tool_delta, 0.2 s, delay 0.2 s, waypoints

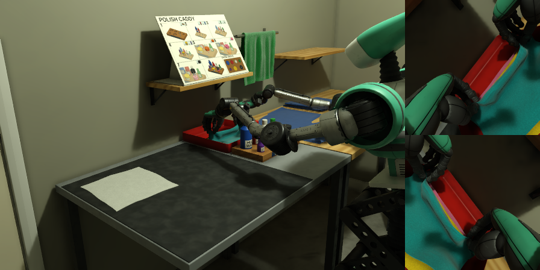R 162 504 1759, -19 97 18, -91 -24 34, 0, tips 15 45 122, 19 57 126, 4 52 124, -13 49 122, -28 51 109. L 37 504 1628, -19 96 19, 38 25 -89, 0, tips 16 -46 122, 22 -59 126, 4 -57 125, -12 -52 122, -27 -54 109. Base. Camera 1365, -1 30 95, 100 3 0

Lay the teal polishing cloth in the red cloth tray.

R496510518500500500500t503521490i501482493m501496498r500500500l500500500 L495489518500500500500t503481491i498516494m501507497r500500500l499498500 B500500500
